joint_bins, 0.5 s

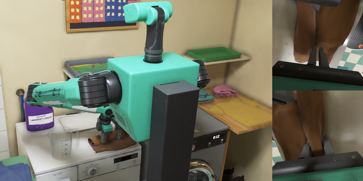R joints 48 30 -80 100 54 -77 -22, 488 -70 15, 0 13 -99, 100 0 0, 30. L joints 70 22 -110 108 55 -73 6, 445 39 39, 13 2 -99, -99 2 -13, 8. Torso joints 802. Base. Camera -1005 691 991, 80 -47 -38, -49 -87 5

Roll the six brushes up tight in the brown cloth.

128 128 128 128 128 128 128 64 128 128 128 128 129 128 127 11 128 128 128 128
